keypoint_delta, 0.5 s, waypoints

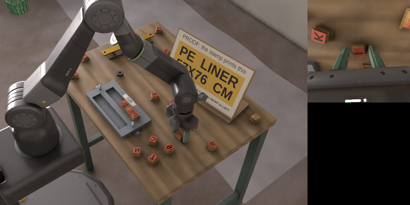R 91 1090 803, -1 100 0, 65 1 -76, 44. Base. Camera 1114, 0 75 66, 100 0 0

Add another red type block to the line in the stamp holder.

R500500500521500476480500523 B500500500
